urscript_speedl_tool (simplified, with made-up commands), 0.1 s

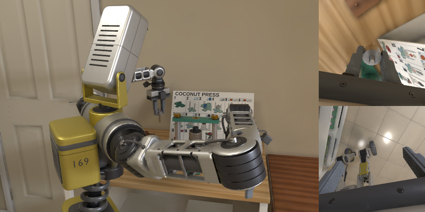R 205 505 837, 0 100 0, 37 0 -93, 110. L -18 526 1576, 1 100 1, 83 -1 55, 31. Base. Camera 720, -1 30 95, 100 3 0

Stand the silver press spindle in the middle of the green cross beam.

right: speedl(in_tool([0.000, 0.000, 0.000, 0.00, 0.00, 0.00]), a=5)
right: rq_move(0)
left: speedl(in_tool([-0.237, 0.007, -0.109, 0.01, -0.02, -1.12]), a=5)
left: rq_move(204)
set_base([0.000, 0.000, 0.00])
